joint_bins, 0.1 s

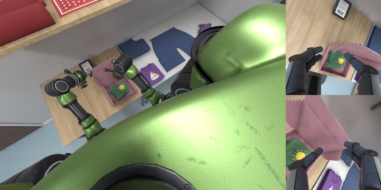R joints -19 0 132 13 -108 49, 526 -84 1117, 80 -1 -60, 50 -53 68, 55, tips 0 -36 146, 12 35 147, -12 36 147. L joints -3 5 126 39 -88 122, 545 116 1112, 39 -9 -92, 32 -92 23, 54, tips 0 36 146, 12 -35 147, -12 -36 147. Torso joints 732. Base. Camera 76 -29 1709, 26 -18 -95, -56 -83 0

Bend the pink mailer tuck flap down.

123 129 125 119 129 120 112 128 128 128 128 128 128 128 128 128 129 130 127 128 125 130 111 128 128 128 128 128 128 128 128 128 128 128 128 128
